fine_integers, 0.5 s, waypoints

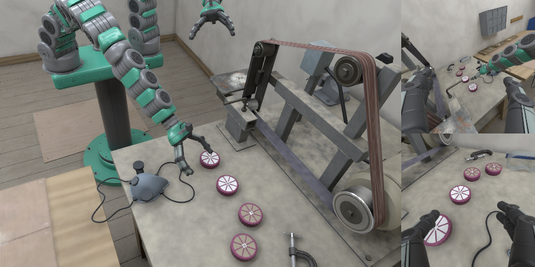R 898 57 892, 74 31 -60, 40 -92 1, 106, tips 0 -62 145, 12 61 147, -12 61 147. L 604 259 1185, 82 -50 -27, -57 -78 -28, 126, tips 0 75 145, 12 -74 147, -12 -74 147. Camera 1387 -300 1610, -58 42 -70, 51 85 8
89791,5724,89180,-26112,-5459,-13086,10582,0,-6198,14547,1151,6094,14667,-1152,6093,14668,60383,25866,118473,21765,-9751,17974,12610,0,7513,14545,1152,-7409,14653,-1151,-7409,14653

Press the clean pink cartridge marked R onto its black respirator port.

96552,11458,85696,-26507,-4717,-12963,10604,0,-6151,14581,1152,6126,14661,-1152,6126,14661,60372,25846,118473,21746,-9758,17974,12610,0,7514,14545,1152,-7409,14653,-1151,-7409,14653
